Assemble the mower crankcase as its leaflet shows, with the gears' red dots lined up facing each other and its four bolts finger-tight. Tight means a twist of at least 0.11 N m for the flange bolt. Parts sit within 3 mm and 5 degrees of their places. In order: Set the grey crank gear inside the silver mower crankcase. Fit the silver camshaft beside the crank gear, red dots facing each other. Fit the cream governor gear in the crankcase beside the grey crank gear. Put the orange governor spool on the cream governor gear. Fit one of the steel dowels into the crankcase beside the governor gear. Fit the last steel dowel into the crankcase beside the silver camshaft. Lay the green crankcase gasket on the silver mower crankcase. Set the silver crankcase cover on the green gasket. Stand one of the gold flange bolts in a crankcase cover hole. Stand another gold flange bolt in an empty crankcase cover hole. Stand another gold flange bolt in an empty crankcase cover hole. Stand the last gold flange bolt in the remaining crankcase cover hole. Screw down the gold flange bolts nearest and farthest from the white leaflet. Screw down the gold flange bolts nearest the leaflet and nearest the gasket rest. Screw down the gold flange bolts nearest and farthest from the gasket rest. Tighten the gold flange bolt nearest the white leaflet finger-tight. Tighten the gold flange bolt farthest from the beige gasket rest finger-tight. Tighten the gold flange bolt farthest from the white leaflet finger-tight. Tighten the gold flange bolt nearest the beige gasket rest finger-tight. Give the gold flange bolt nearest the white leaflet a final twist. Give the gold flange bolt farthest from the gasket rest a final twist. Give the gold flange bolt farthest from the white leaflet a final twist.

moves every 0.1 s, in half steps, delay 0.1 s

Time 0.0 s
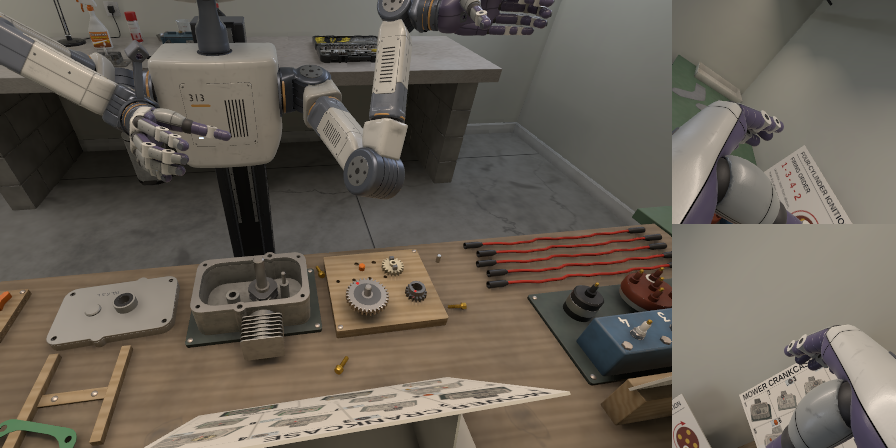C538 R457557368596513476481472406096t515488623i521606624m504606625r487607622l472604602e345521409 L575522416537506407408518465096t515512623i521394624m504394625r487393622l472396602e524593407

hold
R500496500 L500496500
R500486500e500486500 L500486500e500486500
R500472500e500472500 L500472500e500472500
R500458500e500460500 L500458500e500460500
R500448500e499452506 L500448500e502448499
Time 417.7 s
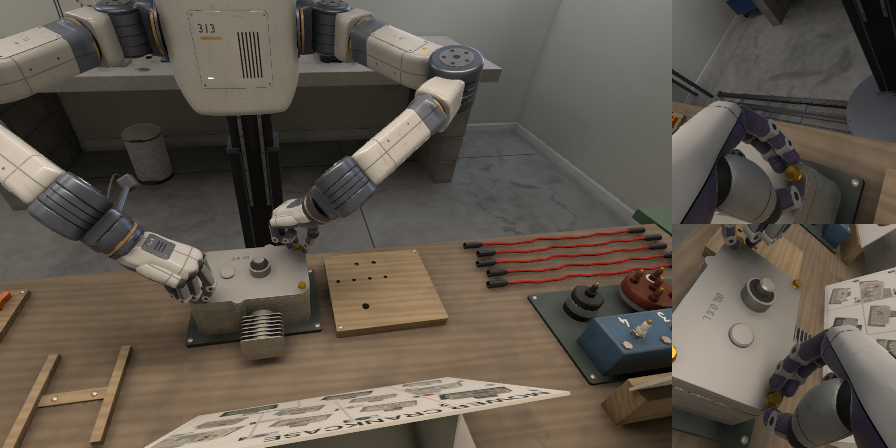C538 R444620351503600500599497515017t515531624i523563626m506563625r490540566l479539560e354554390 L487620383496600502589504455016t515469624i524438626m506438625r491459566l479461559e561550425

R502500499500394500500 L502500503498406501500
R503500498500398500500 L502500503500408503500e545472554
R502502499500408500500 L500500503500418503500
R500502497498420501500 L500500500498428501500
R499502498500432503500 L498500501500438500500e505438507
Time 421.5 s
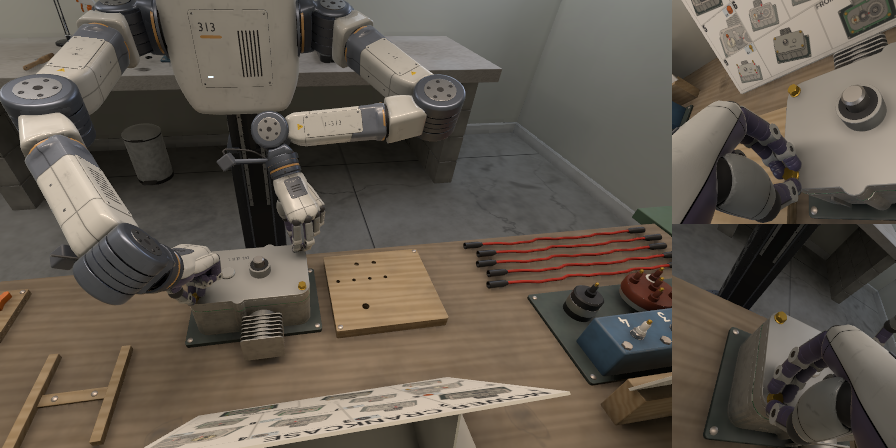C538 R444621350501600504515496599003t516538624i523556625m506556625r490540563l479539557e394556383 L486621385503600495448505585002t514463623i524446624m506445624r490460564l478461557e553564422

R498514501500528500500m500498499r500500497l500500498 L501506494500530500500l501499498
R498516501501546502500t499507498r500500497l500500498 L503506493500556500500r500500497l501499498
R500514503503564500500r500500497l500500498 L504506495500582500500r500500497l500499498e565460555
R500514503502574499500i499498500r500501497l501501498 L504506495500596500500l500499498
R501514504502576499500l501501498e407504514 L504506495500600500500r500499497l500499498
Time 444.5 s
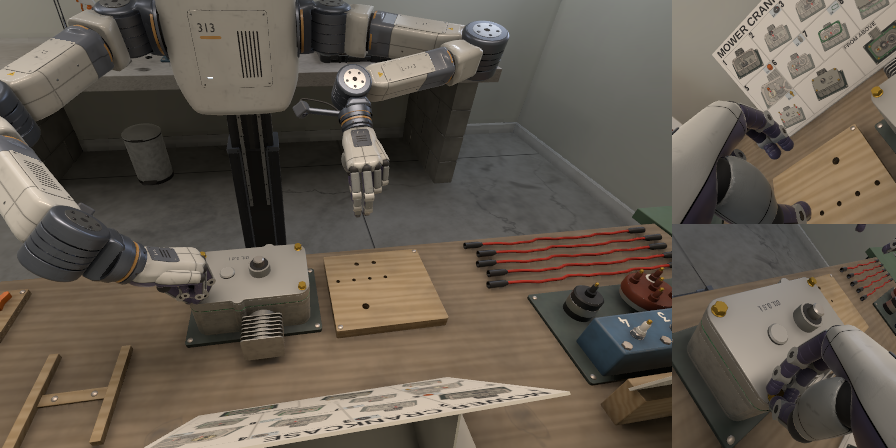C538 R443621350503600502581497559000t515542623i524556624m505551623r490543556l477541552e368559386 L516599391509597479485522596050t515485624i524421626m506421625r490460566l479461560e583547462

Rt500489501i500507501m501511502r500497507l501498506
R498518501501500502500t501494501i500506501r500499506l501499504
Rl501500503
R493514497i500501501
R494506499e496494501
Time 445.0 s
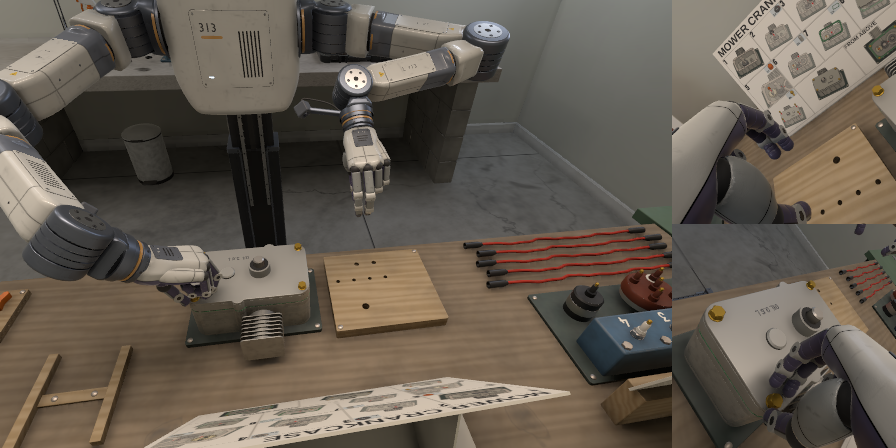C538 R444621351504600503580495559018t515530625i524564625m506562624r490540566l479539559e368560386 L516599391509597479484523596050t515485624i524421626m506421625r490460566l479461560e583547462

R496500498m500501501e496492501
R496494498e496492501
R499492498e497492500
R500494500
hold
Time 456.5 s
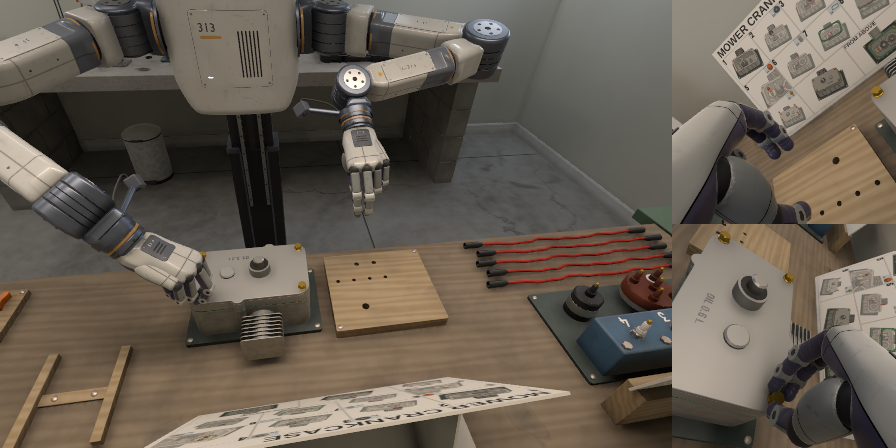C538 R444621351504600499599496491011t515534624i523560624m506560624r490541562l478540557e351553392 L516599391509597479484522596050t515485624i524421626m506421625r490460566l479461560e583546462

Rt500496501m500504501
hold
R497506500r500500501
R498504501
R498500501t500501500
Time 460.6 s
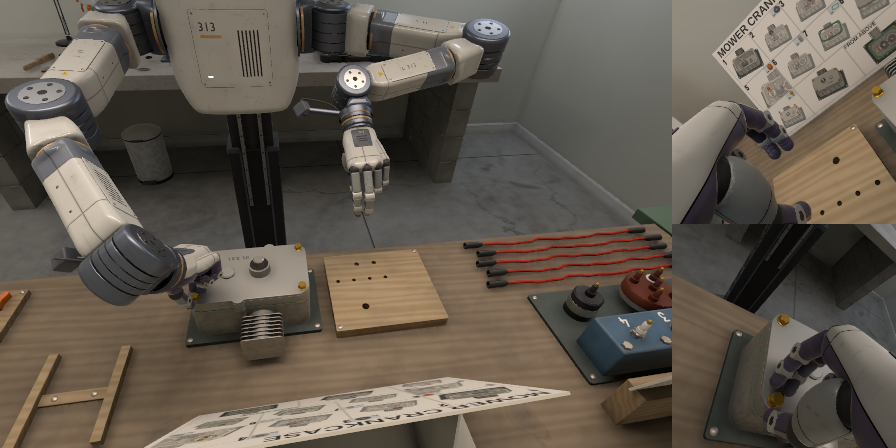C538 R444621351500600504510496599018t515531625i523564625m506563625r490540566l478539560e396558383 L516599391509597479485523596050t515485624i524421626m506421625r490460566l479461560e583546462

hold
hold
hold
hold
hold
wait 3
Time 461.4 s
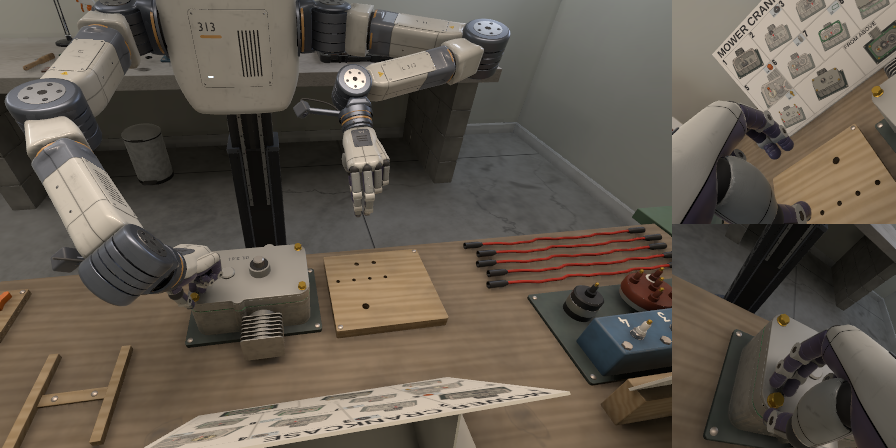C538 R444621351500600504510496599018t515531625i523564625m506563625r490540566l478539560e396558383 L516599391509597479485523596050t515485624i524421626m506421625r490460566l479461560e583546462

hold
hold
hold
hold
hold
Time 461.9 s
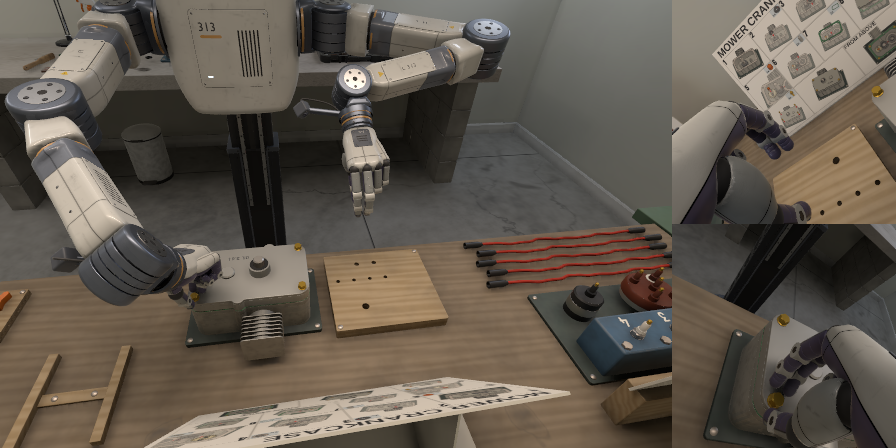C538 R444621351500600504510496599018t515531625i523564625m506563625r490540566l478539560e396558383 L516599391509597479485523596050t515485624i524421626m506421625r490460566l479461560e583546462

hold
hold
hold
hold
hold
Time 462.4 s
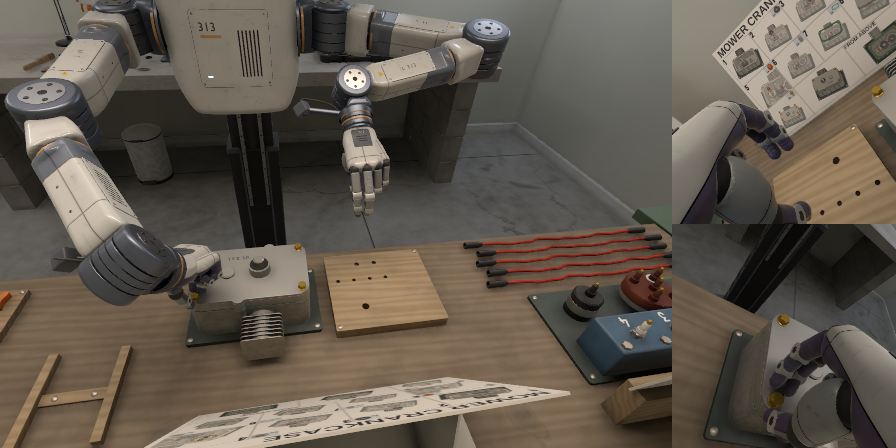C538 R444621351500600504510496599018t515531625i523564625m506563625r490540566l478539560e396558383 L516599391509597479485523596050t515485624i524421626m506421625r490460566l479461560e583546462

hold
hold
hold
hold
hold
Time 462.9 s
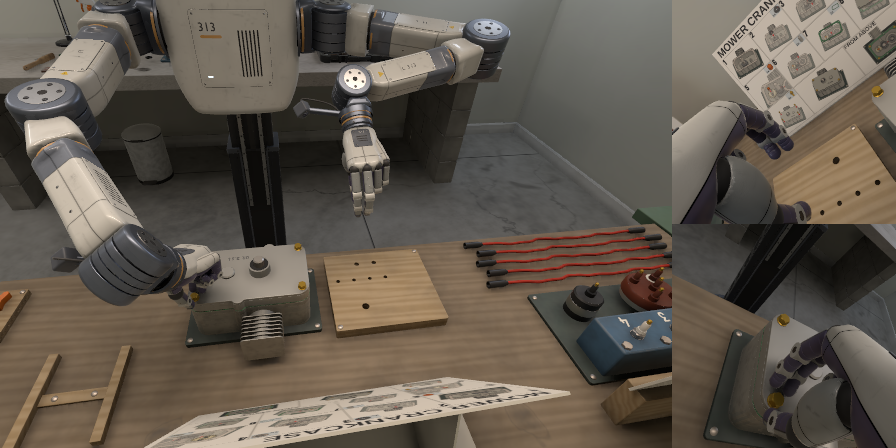C538 R444621351500600504510496599018t515531625i523564625m506563625r490540566l478539560e396558383 L516599391509597479485523596050t515485624i524421626m506421625r490460566l479461560e583546462

hold
hold
hold
hold
hold
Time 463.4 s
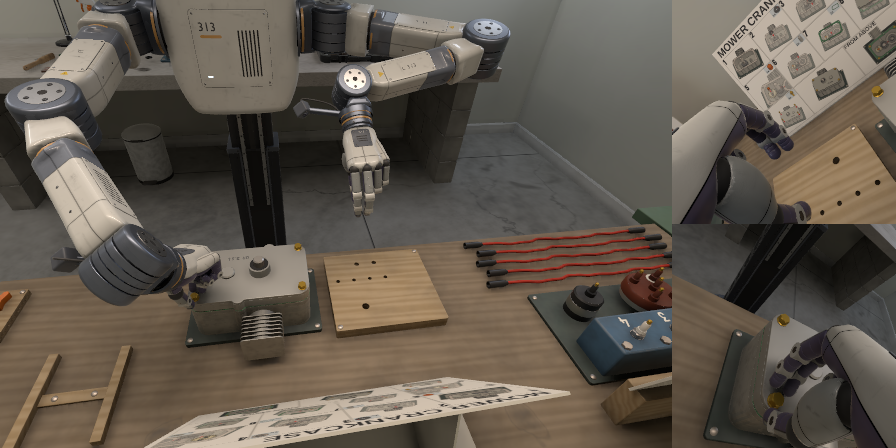C538 R444621351500600504510496599018t515531625i523564625m506563625r490540566l478539560e396558383 L516599391509597479485523596050t515485624i524421626m506421625r490460566l479461560e583546462

hold
hold
hold
hold
hold
hold
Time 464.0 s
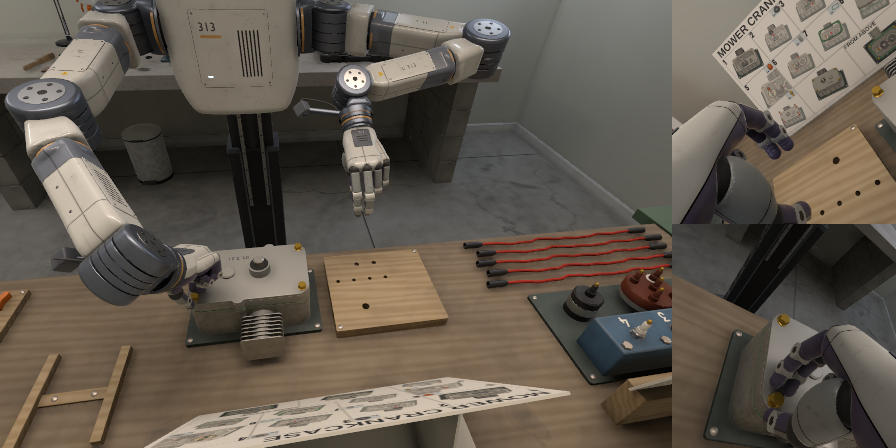C538 R444621351500600504510496599018t515531625i523564625m506563625r490540566l478539560e396558383 L516599391509597479485523596050t515485624i524421626m506421625r490460566l479461560e583546462

hold
hold
hold
hold
hold
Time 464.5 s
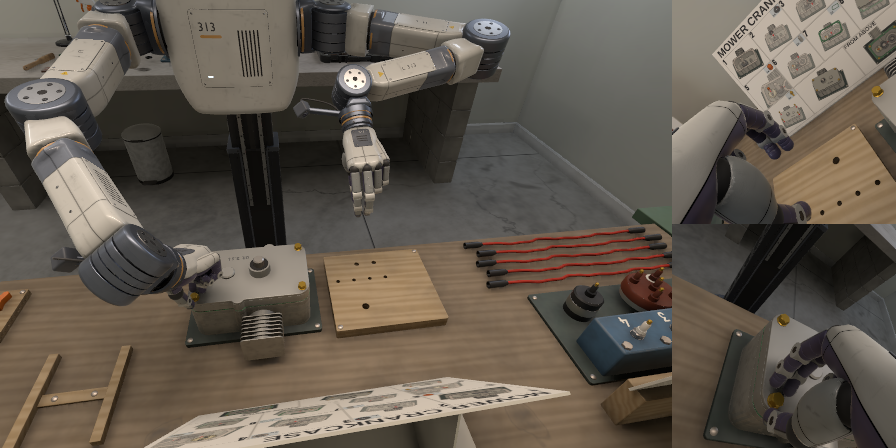C538 R444621351500600504510496599018t515531625i523564625m506563625r490540566l478539560e396558383 L516599391509597479485523596050t515485624i524421626m506421625r490460566l479461560e583546462

hold
hold
hold
hold
hold
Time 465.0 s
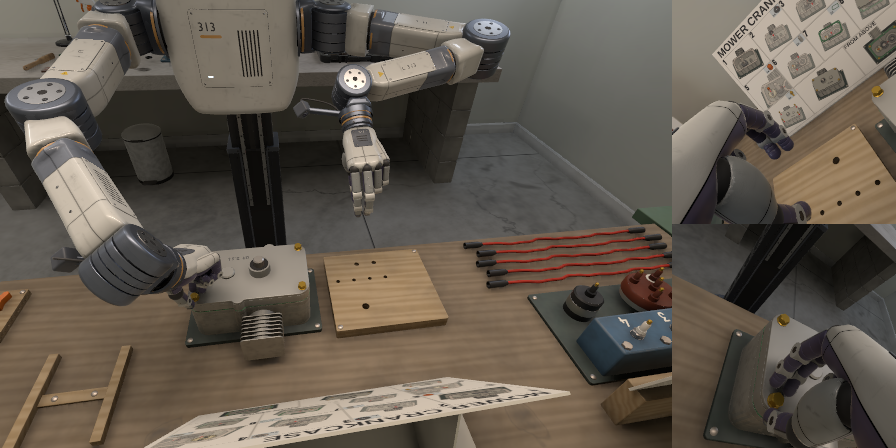C538 R444621351500600504510496599018t515531625i523564625m506563625r490540566l478539560e396558383 L516599391509597479485523596050t515485624i524421626m506421625r490460566l479461560e583546462

hold
hold
hold
hold
hold
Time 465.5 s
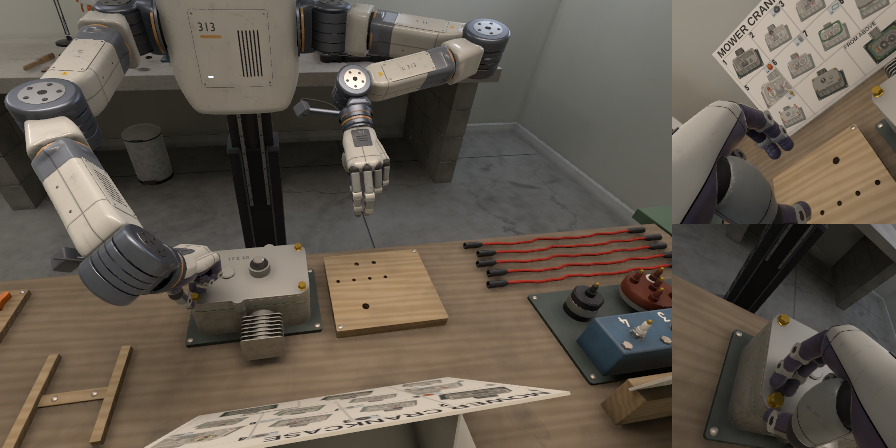C538 R444621351500600504510496599018t515531625i523564625m506563625r490540566l478539560e396558383 L516599391509597479485523596050t515485624i524421626m506421625r490460566l479461560e583546462

hold
hold
hold
hold
hold
hold
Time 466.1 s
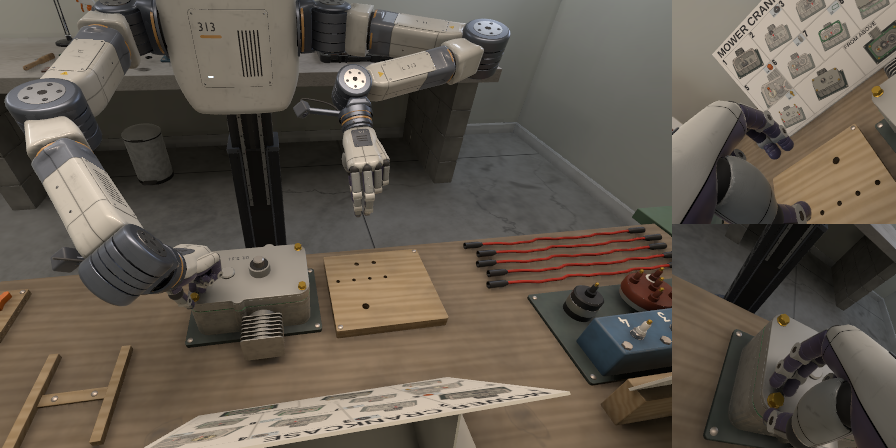C538 R444621351500600504510496599018t515531625i523564625m506563625r490540566l478539560e396558383 L516599391509597479485523596050t515485624i524421626m506421625r490460566l479461560e583546462

hold
hold
hold
hold
hold
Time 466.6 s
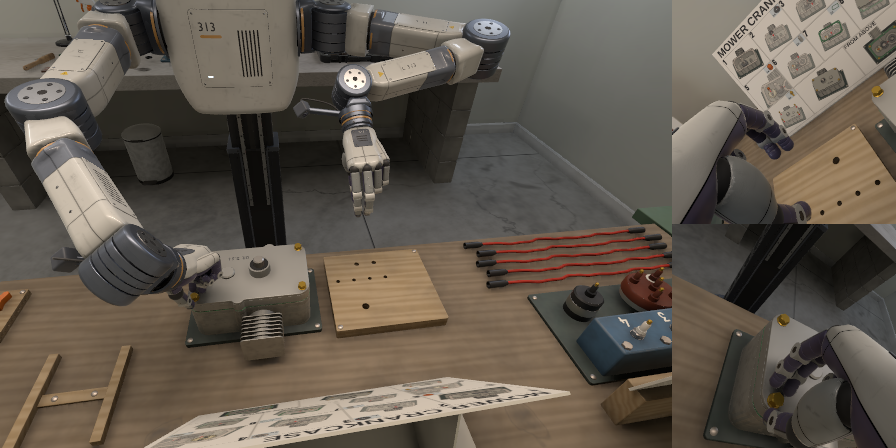C538 R444621351500600504510496599018t515531625i523564625m506563625r490540566l478539560e396558383 L516599391509597479485523596050t515485624i524421626m506421625r490460566l479461560e583546462

hold
hold
hold
hold
hold
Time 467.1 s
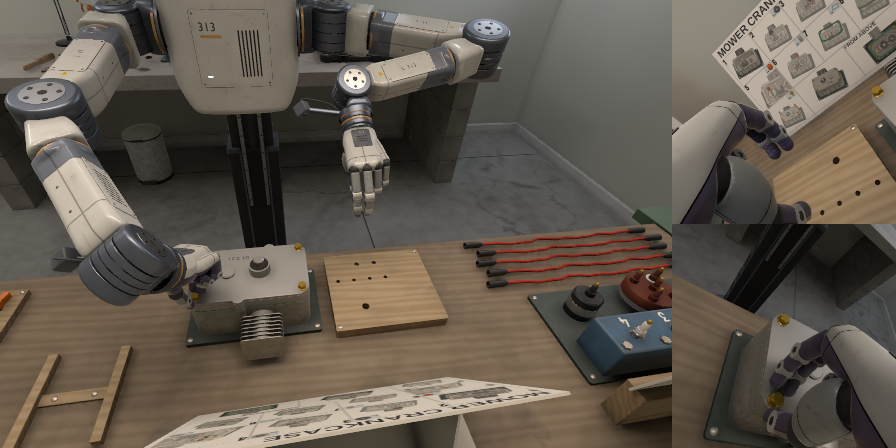C538 R444621351500600504510496599018t515531625i523564625m506563625r490540566l478539560e396558383 L516599391509597479485523596050t515485624i524421626m506421625r490460566l479461560e583546462

hold
hold
R499498496500500500500t500499500 L534498493499512496500
R502484496502502499500 L568494489499522491500
R517466500502506499500 L590490488496528488500
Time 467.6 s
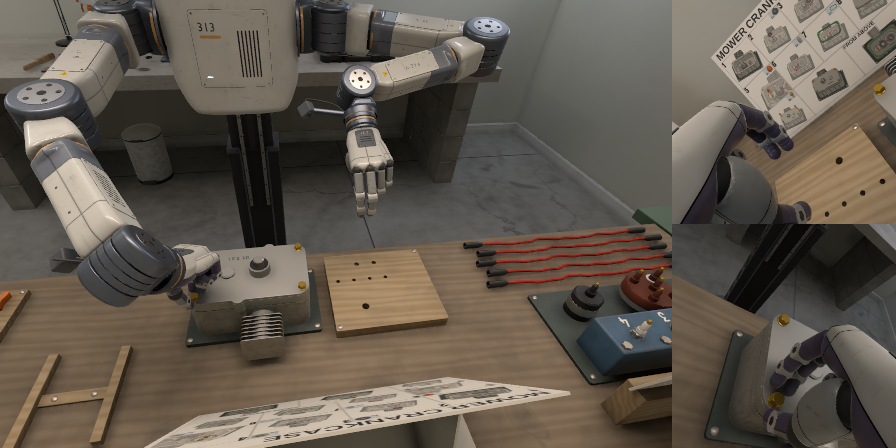C538 R444620350500600505510495599019t515530625i523564626m506564625r490540566l479539560e396557383 L522599390511597478492523597050t515485624i524421626m506421625r490460566l479461560e585544471

R535458508500512500500 L587490492496530488500
R555462513496522498500 L587490492496530488500
R568474513492528496500e498486497 L585490489496530488500
R564486511485526489500e477484494 L587490488498530487500
R551494510480520485500e461492496 L581492490498528490500
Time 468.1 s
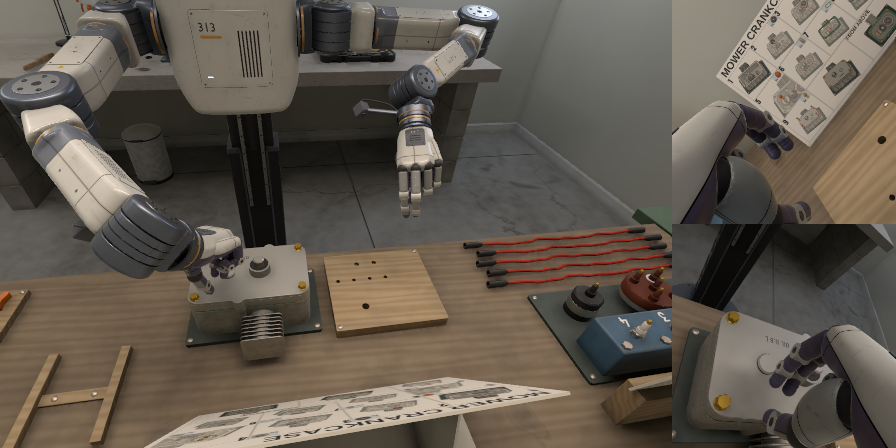C538 R458612352504600499527499596019t515530625i523564626m506564625r490540566l479539560e395554382 L544596387514595473520524595050t515485624i524421626m506421625r490460566l479461560e585542493

R542496512479518483500 L554492494497518492500
R542496512482518485500 L520496498498508497500
R543496509491518491500
R543500506500518497500
R547502504512516504500
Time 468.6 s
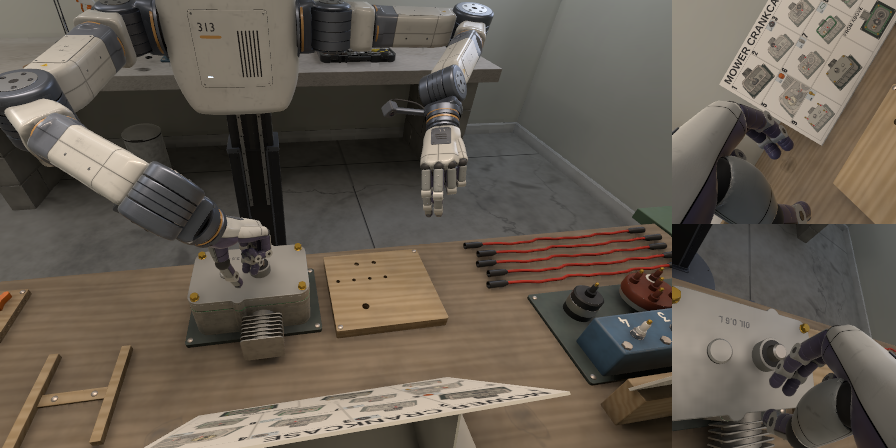C538 R469611354511598487542507590019t515530625i523564626m506564625r490540566l479539560e391554382 L551595386515594470529525592050t515485624i524421626m506421625r490460566l479461560e585542497

R549502504521516509500
R554502504525518512500
R558506506521522509500
R571512511513526505500e572504516
R578516514507530503500
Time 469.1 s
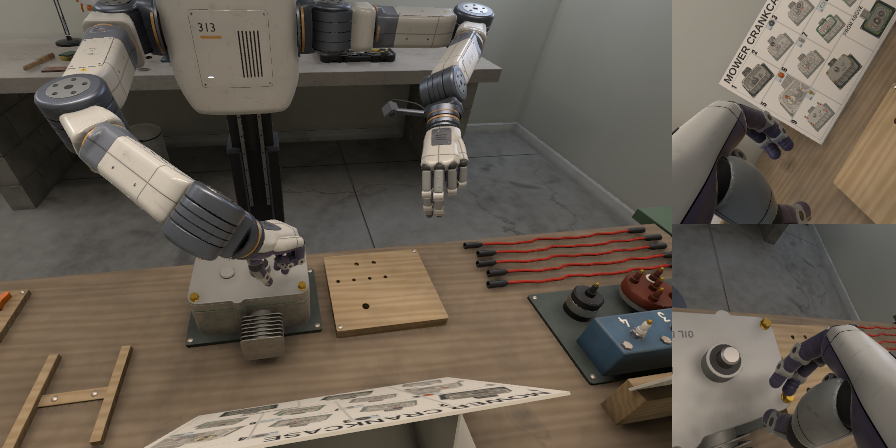C538 R483612356503600503557495582019t515530625i523564626m506564625r490540566l479539560e410556385 L551595386515594470529525592050t515485624i524421626m506421625r490460566l479461560e585542497

R556512510503520500500
R522506504500508500500
hold
hold
hold
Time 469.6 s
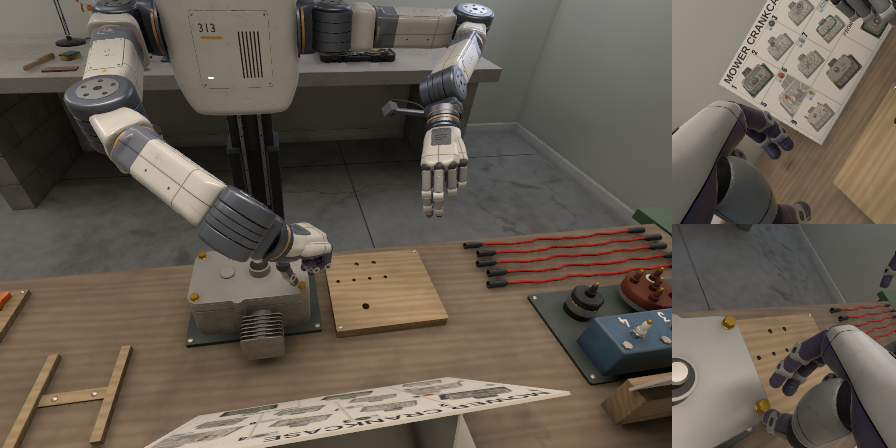C538 R490614358503600504565495576019t515530625i523564626m506564625r490540566l479539560e415557387 L551595386515594470529525592050t515485624i524421626m506421625r490460566l479461560e585542497

hold
hold
L501500502
hold
hold
